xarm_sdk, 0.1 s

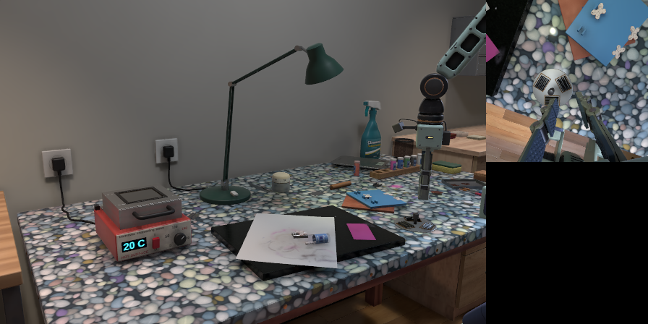R 257 161 842, 0 0 -100, 61 -80 0, 37. Base. Camera -431 1159 1176, 83 -51 -22, -52 -85 0
arm.set_servo_cartesian([256.9, 161.1, 842.1, -179.7, 0.1, 37.3])
arm.set_gripper_position(227)
base.move(0.0, 0.0, 0.0)

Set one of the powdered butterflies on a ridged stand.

arm.set_servo_cartesian([291.4, 135.7, 837.0, -179.8, 0.2, 46.7])
base.move(0.1, -0.2, 0.0)
